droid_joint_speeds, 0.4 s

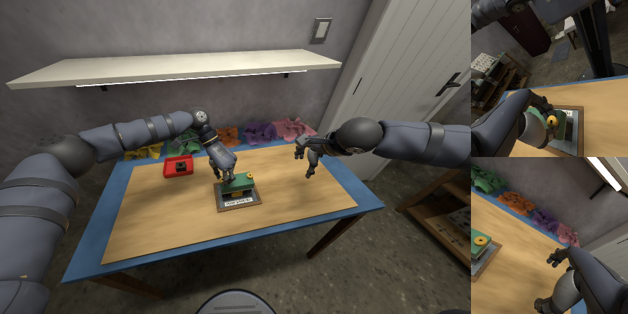R joints 121 64 -119 128 65 -65 70, 492 -244 185, 0 0 -100, 100 0 0, 70, tips 15 4 124, 24 89 125, 6 89 125, -10 40 66, -21 39 60. L joints 89 24 -94 79 127 -79 -84, 492 33 120, 0 0 -100, 69 73 0, 17, tips 16 -30 124, 24 -62 125, 6 -62 125, -10 -42 56, -22 -42 51. Torso joints 648. Base. Head -2 43. Camera 133 -3 565, 73 -2 -69, -3 -100 0

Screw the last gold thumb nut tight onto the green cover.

[-0.02, -0.01, -0.01, 0.00, -0.02, 0.01, 0.02, 0.27, 0.000, 0.000, 0.000, 0.000, 0.000, 0.000, 0.000, 0.000, 0.000, 0.000, 0.000, 0.000, 0.000, 0.000, 0.000, -0.01, -0.45, -0.03, -0.51, -0.08, -0.82, -1.16, 0.98, 0.000, 0.000, 0.000, 0.000, 0.000, 0.000, 0.000, 0.000, 0.000, 0.000, 0.000, 0.000, 0.000, 0.000, 0.000, 0.007, 0.000, 0.000, 0.000, 0.00, 0.00]
